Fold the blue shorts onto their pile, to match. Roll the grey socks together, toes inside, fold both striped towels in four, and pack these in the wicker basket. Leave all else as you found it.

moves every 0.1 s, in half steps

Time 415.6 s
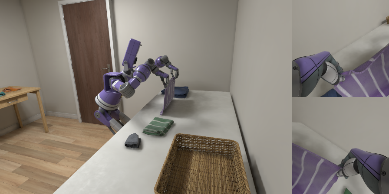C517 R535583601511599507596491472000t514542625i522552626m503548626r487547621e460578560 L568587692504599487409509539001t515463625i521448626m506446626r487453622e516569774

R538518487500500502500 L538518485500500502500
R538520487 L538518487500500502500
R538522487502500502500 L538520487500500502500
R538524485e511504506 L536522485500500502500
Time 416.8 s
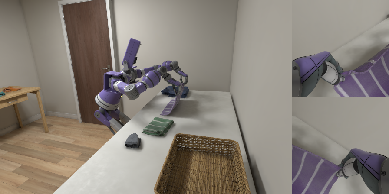C517 R556599594506599509596497472000t514543625i522552626m503548626r487547621e468584565 L589603684498599489408503540001t515463625i521448626m506446626r487453622e526572761

R526536489500500500500 L527536491e513516481
R525536491 L525536491e510514486
R523530492 L523530492500500498500
R519536493 L519536494
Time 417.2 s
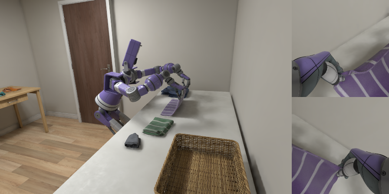C517 R561607592506599509596497472000t514543625i522552626m503548626r487547621e470588567 L594610683499599489408503540001t515463625i521448626m506446626r487453622e528575758

R517530493 L519530493
R513522496e501504504 L513524496
R508516499e498502502 L508516497
R504508499e498500500 L504508499
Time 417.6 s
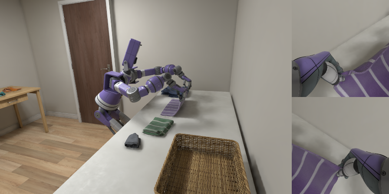C517 R564611591506599509596497472000t514543625i522552626m503548626r487547621e471589568 L597614682499599489408503540001t515463625i521448626m506446626r487453622e529576756

hold
hold
hold
hold
